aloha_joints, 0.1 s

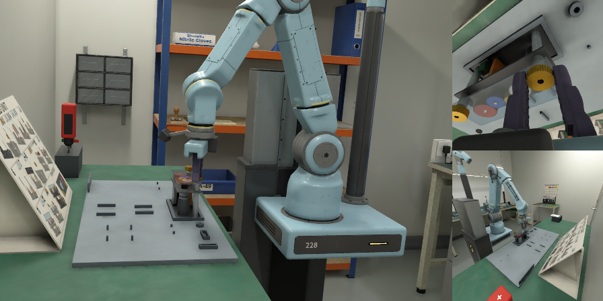R joints 94 13 16 135 -17 39 -152, 119 -328 116, -1 0 -100, 94 -34 0, 24. Torso joints 498. Base. Camera 1244 -527 383, -96 23 -18, 22 97 6
[1.636, 0.221, 0.279, 2.348, -0.293, 0.679, -2.660, 0.33, 0.498, 0.000, 0.000, 0.000]

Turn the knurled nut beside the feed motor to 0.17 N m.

[1.547, 0.209, 0.188, 2.359, -0.252, 0.675, -2.263, 0.25, 0.498, 0.000, 0.000, 0.000]
